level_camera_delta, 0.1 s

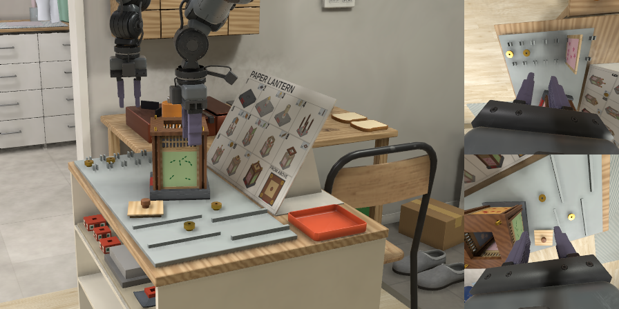R -84 413 1409, 1 100 1, 27 1 -96, 49. L -270 414 1730, 1 100 0, 98 -1 20, 31. Base. Camera 1362, 0 31 95, 100 -2 0

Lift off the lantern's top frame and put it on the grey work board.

R479469537499511500500 L516463501500508501500 B500500500
